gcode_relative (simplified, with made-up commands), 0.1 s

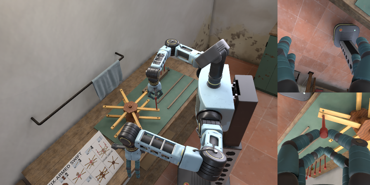R 384 -123 313, 2 -10 -100, 96 28 -1, 11, tips 19 -13 130, 19 14 131, -19 7 128, -19 -6 128. L 390 419 482, 0 0 -100, 0 -100 0, 112, tips 19 66 131, 19 -66 131, -19 -66 131, -19 66 131. Base. Camera 199 839 1404, 20 -65 -73, -98 -17 -11

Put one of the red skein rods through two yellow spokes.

T1 G91 G1 X-0.6 Y-1.5 Z-21.7 A0.0 B0.0 C0.0 S0.0
